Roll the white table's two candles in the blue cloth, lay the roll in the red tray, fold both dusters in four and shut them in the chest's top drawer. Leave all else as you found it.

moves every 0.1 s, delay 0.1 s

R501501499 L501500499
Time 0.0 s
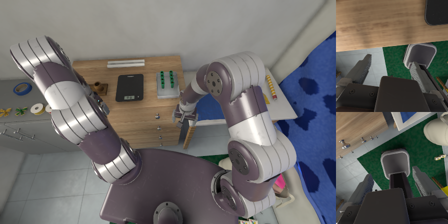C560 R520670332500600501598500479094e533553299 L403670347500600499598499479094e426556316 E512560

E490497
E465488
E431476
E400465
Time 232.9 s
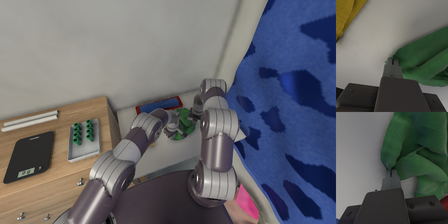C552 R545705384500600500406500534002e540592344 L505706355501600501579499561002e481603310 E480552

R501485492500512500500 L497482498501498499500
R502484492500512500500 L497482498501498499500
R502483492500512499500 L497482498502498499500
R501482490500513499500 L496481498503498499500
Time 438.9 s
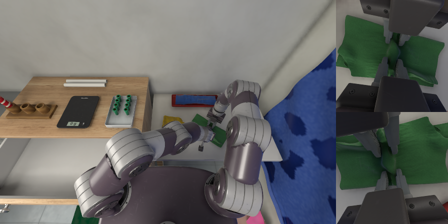C555 R570704363490599486417500556015e565592331 L561703350530584546583500444015e504605296 E500555

R499503499500500500494 L499502499500500500495
hold
hold
R500502499500500500490 L498503499500500500495
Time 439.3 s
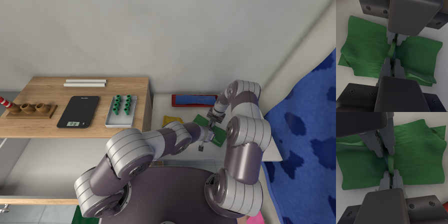C555 R569704363490599486417500556010e565592331 L561703350531584546583500444011e504606296 E500555

L498503499500500500495
hold
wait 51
R499499499 L499499499
R499494499 L498494499
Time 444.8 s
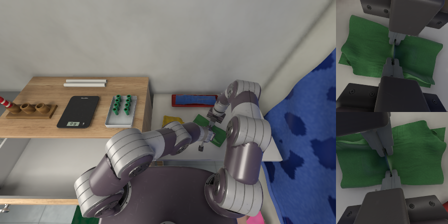C555 R570704363490599486417499556003e565592331 L561703350531583546583500444005e504605296 E500555

R499488499 L499488499
R499483499 L499483499
R499480499 L499480499
R499479499 L499479499
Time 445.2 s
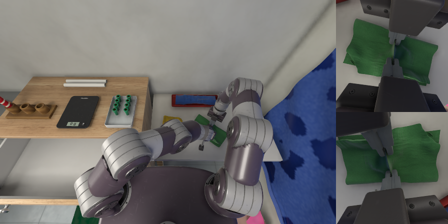C555 R569698363490599487417499556003e564586330 L561698349531584546583500444004e503599295 E500555

R500479499 L499479499
R499482499 L499482499
R499489499 L499489499
L499497499
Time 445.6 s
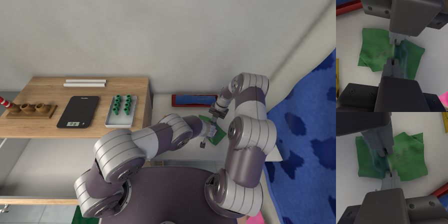C555 R569690363490599487417499556003e564581328 L561690350531583546583500444004e503593295 E500555

hold
hold
R499500499
R499496499 L499497499
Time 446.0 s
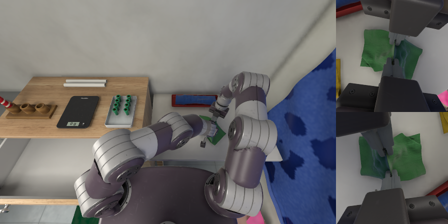C555 R569690363490599486417500556003e563580327 L561689350530584546583500444004e503592295 E500555

R499486499 L499487499
R499476499 L499477499499500500500
R499473499 L499473498
R499473499 L499473499499500501500
